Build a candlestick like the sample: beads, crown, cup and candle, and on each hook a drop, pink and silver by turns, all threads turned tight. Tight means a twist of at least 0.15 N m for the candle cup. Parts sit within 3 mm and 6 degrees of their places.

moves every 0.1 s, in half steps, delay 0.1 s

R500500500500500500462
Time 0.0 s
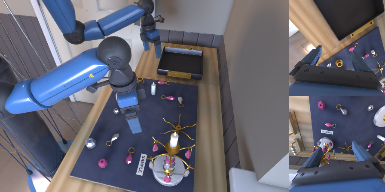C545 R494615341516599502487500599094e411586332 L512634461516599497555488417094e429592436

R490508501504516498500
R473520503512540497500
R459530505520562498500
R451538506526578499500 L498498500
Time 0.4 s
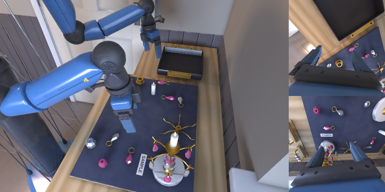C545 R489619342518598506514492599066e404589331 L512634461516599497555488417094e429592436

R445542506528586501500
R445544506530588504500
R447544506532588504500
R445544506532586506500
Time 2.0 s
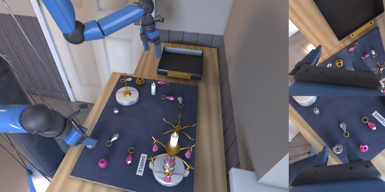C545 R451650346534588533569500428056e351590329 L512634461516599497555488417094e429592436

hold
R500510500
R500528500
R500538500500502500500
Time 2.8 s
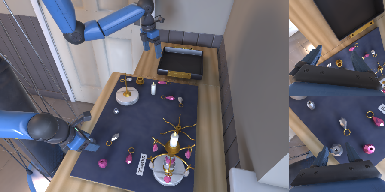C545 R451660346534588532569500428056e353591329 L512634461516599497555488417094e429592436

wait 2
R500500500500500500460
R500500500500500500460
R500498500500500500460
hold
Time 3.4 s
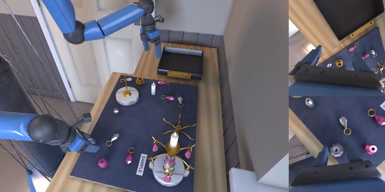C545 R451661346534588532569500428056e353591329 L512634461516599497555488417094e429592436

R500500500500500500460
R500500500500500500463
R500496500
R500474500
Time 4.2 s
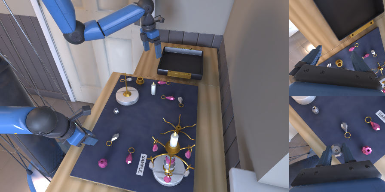C545 R452652349533588532571499429036e353591328 L512634461516599497555488417094e429592436

R541452581500480502500
R540454583500480500500
R540454583500480500500
R538454583502480500500
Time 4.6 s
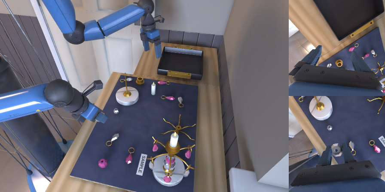C545 R460641366528589536580499440036e366593327 L512634461516599497555489417094e429592436

R538454585502480500500
R540454583502480500500
R541454581502480500500
R539454581502480500500
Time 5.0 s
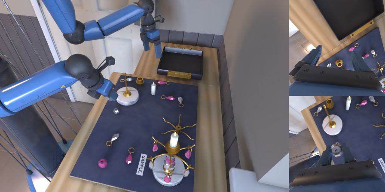C545 R470630387521589541589500454036e387592334 L512634461516599497555488417094e429592436

R537456577502482500500
R529464562502486500500
R519476543500490498500
R508488519
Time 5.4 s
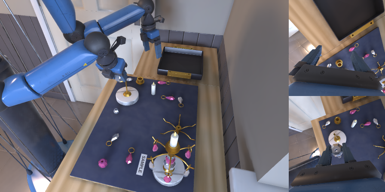C545 R478622403516589544594500466036e400589342 L512634461516599497555488417094e429592436

hold
R498500498502500500500
hold
hold
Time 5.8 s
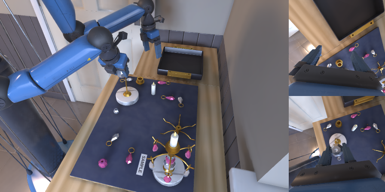C545 R478621404516588544594500467036e400589342 L512634461516599497555488417094e429592436

R506500519
R512502538
R511502542
R510504535500502500500
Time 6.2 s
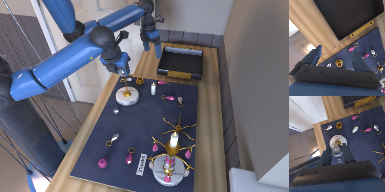C545 R480622409516588544594500467036e403587345 L512634461516599497555488417094e429592436

R506510521
R504518504
R500528498
R498538498
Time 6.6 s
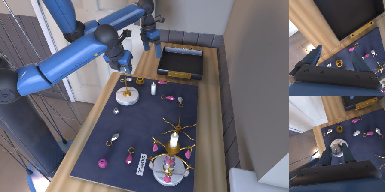C545 R481624413516588544594500466036e404587346 L512634461516599497555488417094e429592436

R498552500
R500564500
R500568498
R500568498
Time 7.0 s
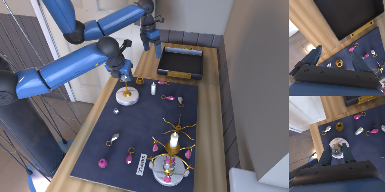C545 R481637413516588544594500466036e403587346 L512634461516599497555488417094e429592436

R500566498
R500560498
R500544498
R498526498500500500520
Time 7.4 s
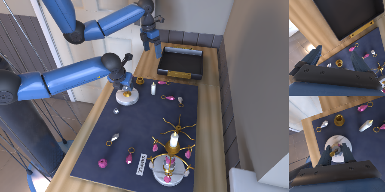C545 R481651413516588544594500466036e404587346 L512634461516599497555488417094e429592436

R498512498
hold
hold
hold
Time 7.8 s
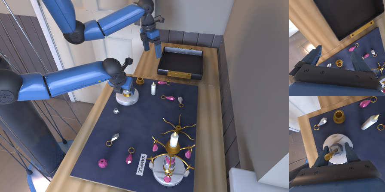C545 R481654412516588544594500466056e404587346 L512634461516599497555488417094e429592436

hold
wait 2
R497476490 L495494473492484503500
R493450477 L488488444483466508500
R487432460498502500500 L482482415474452513500
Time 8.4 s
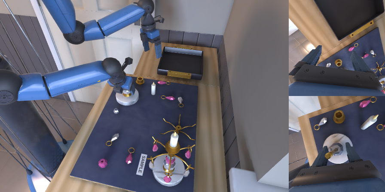C545 R480650411516588544594500466056e402588344 L511633458515599494562486423094e429592435

R484426446498508502492 L480478399468438516500
R485436426495516507500 L478478397469428521500
R485452406491524511500 L479480405471422523500
R484462395488530513500 L481484419475416523500
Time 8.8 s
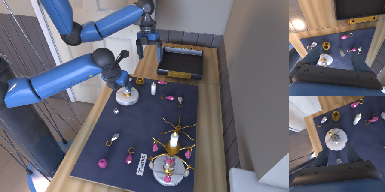C545 R477636397517590540591502458056e395591338 L507629437509597478592484464094e426592433

R485468391486534512500 L482486431479414524500
R485470389486534512500 L483488442481416526500
R487472390487534511500 L484490448483416526500
R487474388487534509500 L485492454485416526500
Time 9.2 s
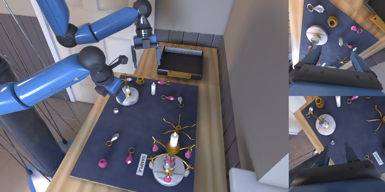C545 R474628373517595528577505437048e389592333 L503626422508595469596501529094e422593431

R485476387487534507500 L485492456485416526500
R485480387487534505500 L487492458487416525500
R487482386488534503500 L486494462487416527500
R489486386488532501500 L484494464485418526500
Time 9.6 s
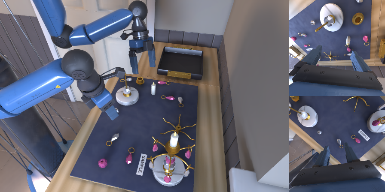C545 R471623349519597515559501419048e385593330 L500625412511593466558522578094e417593430

R490488384486530498500 L486494464485418526500
R490492384486530498500 L486494464485416528500
R490496384488530497500 L486494466483418528500
R492498384489528495500 L486494466483418528500
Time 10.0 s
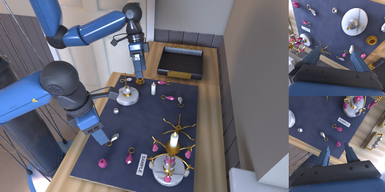C545 R469621324522598502539493408048e381593328 L497623405515592463496538592094e412593430

R490498384489528495500 L486494464483418528500
R490500382489528493500 L486494464480418530500
R488502384491528491500 L486494466480418530500
R481508385493530491500 L486494466480420530500
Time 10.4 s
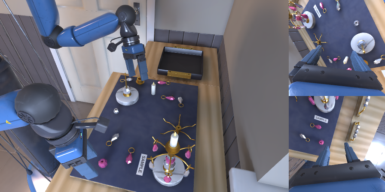C545 R466621299526596490518485403048e380593327 L494622397518590461436541565094e407593430

R475514388493532491500 L486494464478420532500
R469520392495536489500 L488494464478420532500
R460526397497538488500 L486494466478420532500
R451532402501540488500 L486494466476420531500
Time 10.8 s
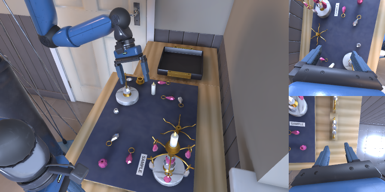C545 R460624275529594481492482402048e378593327 L491621389522589459404527509094e404593432

R446538409504542486500 L486494466476424531500
R442544415506544487500 L487494470479436528500
R437548418508544487500 L490496479484450520500
R435548422508542485500 L495498489491472511500
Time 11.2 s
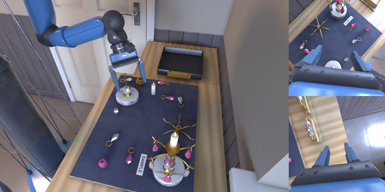C545 R448632256531592475461488409048e376593327 L488620382525587457410504456094e402593434

R436548426508540485500
R449538440507534489500
R465526458505526493500
R481514478
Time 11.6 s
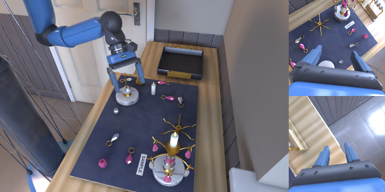C545 R436641241533590472437499422048e376593326 L488620381526586457414500449094e402593434

R493506493500504498500
hold
R500500500
hold
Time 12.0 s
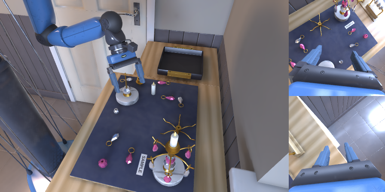C545 R435643240533590471434500425048e376593326 L488620382526586457414500449094e402593434

B499504501
B498511503
B497520505
B497528507
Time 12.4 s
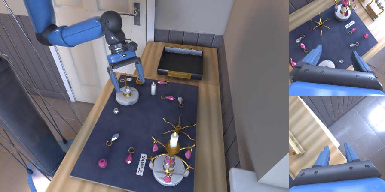C545 R436643242534590472435501424048e377593331 L489620384526587457414500449094e402593438

B495535509
B494540511
B493545512
B493549512
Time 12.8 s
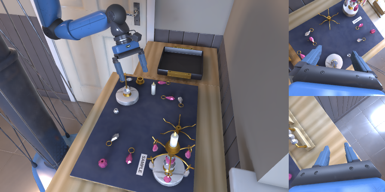C545 R444643261534590472437500422048e383593348 L492620404527587458416500446094e404593456

B492551513
B492552514
B492553514
B493552513
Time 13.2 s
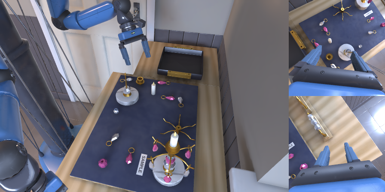C545 R453643286535590474440500420048e389593371 L496620431529586459418500443094e406593480

B493550513
B493546512
B494541511
R499500498500500500500 B495536509
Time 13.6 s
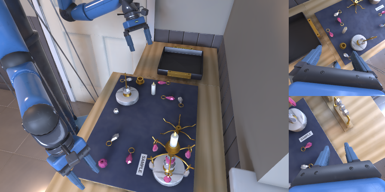C545 R462643311536590475443500418048e394593392 L499620458530586460420500440094e407593502

R499502496 B496529508
B497522506
B498514504
B499507501
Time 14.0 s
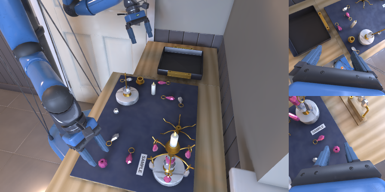C545 R466643325537590475445500416048e396593403 L499620473531586460422500438094e407593512

hold
hold
hold
hold
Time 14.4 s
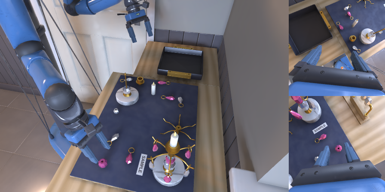C545 R466643325537590476445500416048e396593403 L499620473531586461422500438094e407593513

hold
R498514506
R497530505
R495536503
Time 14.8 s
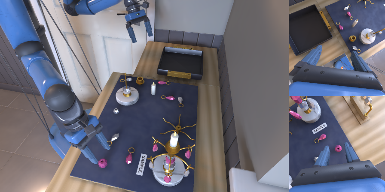C545 R466644325537590476445500416048e396593403 L499620473531586461422500438094e407593513

R498530499500502500500
R498518499
hold
R499500502
